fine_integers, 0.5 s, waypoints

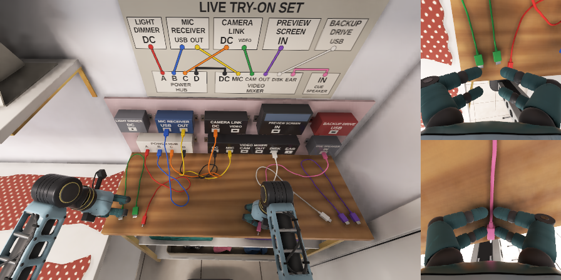R 339 -174 -7, -1 0 -100, -31 -95 0, 7, tips 19 -12 109, 19 11 109, -19 13 109, -19 -13 109. L 347 303 82, 17 -16 -97, -3 -99 16, 24, tips 19 21 110, 19 -20 109, -19 -20 109, -19 20 109. Base. Head 0 49. Camera 129 2 671, 66 0 -75, 0 -100 0
33904,-17355,-734,31009,-4906,-232,667,1858,-1160,10888,1857,1126,10894,-1857,1313,10945,-1857,-1305,10937,34743,30271,8172,29708,-253,2524,2447,1856,2056,10956,1857,-2010,10930,-1857,-2019,10911,-1857,2038,10877,0,0,0,14,8478

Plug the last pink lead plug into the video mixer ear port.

33885,-17317,-353,31006,-4901,-273,55,1858,-337,10872,1857,341,10877,-1857,1370,10983,-1857,-1452,10975,34771,30165,8210,29714,-254,2518,2439,1857,2110,10900,1857,-2006,10939,-1857,-2004,10909,-1857,2041,10867,21,-2,8,14,8476
